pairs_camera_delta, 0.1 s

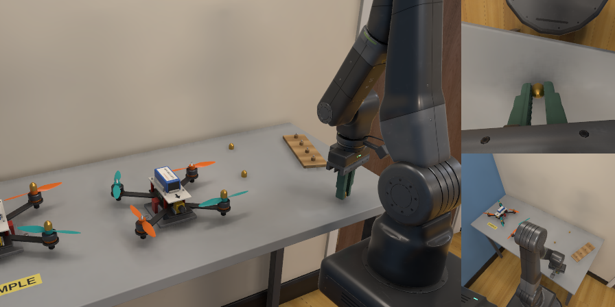R 271 93 1168, -3 89 45, -71 30 -64, 14. Camera 624, 3 -89 -45

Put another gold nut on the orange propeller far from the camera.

position x=-23 y=-25 z=-9 rotation rx=+0.4 ry=-10.0 rz=-5.0 grip=-5
